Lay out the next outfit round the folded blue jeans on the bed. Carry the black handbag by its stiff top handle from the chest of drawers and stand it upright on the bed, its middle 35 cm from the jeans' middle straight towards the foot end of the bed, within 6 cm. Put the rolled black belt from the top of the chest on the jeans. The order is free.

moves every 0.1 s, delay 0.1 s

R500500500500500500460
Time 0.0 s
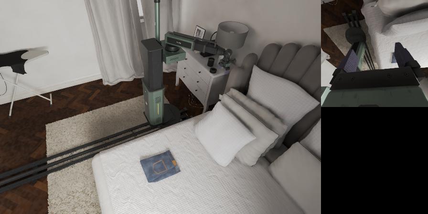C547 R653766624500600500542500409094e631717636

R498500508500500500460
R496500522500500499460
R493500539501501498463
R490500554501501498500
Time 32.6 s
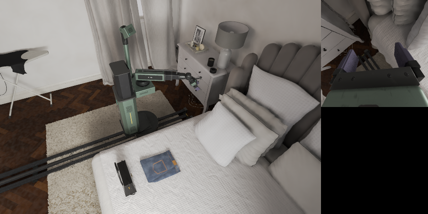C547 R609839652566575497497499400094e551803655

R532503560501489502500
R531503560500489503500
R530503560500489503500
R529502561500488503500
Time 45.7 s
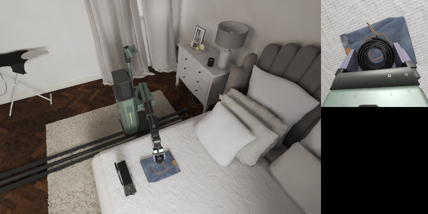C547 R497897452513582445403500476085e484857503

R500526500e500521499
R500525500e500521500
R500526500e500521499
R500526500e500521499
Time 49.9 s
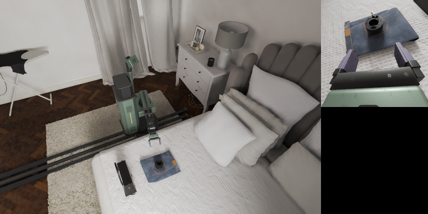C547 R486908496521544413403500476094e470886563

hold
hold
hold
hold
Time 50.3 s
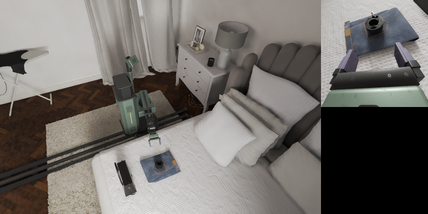C547 R486908496521544413403500476094e470886563

done
